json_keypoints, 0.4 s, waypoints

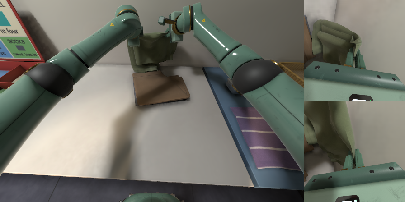R 851 -81 240, 82 29 -50, 49 10 87, 8. L 817 86 236, 86 4 -50, 50 9 86, 7. Base. Head 0 50. Camera 208 0 448, 64 0 -77, 0 -100 0
{"right": {"points": [752.9, -115.6, 299.3, 844.2, -82.4, 227.5, 857.9, -79.5, 251.7]}, "left": {"points": [713.5, 81.3, 296.4, 824.0, 87.3, 248.1, 810.5, 84.9, 224.5]}, "base": [0.0, 0.0, 0.000], "head": [0.000, 0.870]}

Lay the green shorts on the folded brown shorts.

{"right": {"points": [752.8, -115.8, 294.0, 845.1, -82.4, 224.0, 857.2, -79.8, 245.6]}, "left": {"points": [713.5, 81.3, 289.7, 823.4, 87.0, 240.3, 811.5, 84.9, 219.4]}, "base": [0.0, -0.6, 0.000]}
